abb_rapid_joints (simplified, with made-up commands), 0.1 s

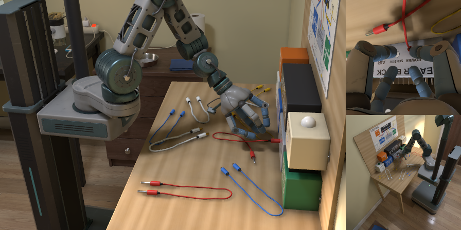R joints 35 -77 27 135 37 -7 9, 603 8 859, 68 -18 -71, 67 55 50, 38, tips 0 -28 157, 29 0 157, 0 28 157, -28 0 157. Torso joints 561. Base. Camera 676 -1212 1551, -24 85 -47, 97 25 -5
MoveAbsJ [34.8,-77.3,26.7,134.6,36.7,-7.5,8.7], v10, fine, tool0;
g_MoveTo 37.6;
Set_thumb [0.0,-28.5,157.4];
Set_index [28.6,0.0,157.4];
Set_middle [0.0,28.1,157.4];
Set_ring [-28.4,0.0,157.2];
Set_torso [560.8];
Set_base [0.0,0.0,0.0];

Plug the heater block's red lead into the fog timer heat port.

MoveAbsJ [28.7,-76.1,29.2,129.9,44.0,6.0,20.9], v300, fine, tool0;
g_MoveTo 37.5;
Set_index [29.0,0.0,157.0];
Set_middle [0.0,28.2,157.4];
Set_torso [559.8];
Set_base [0.2,0.0,0.0];
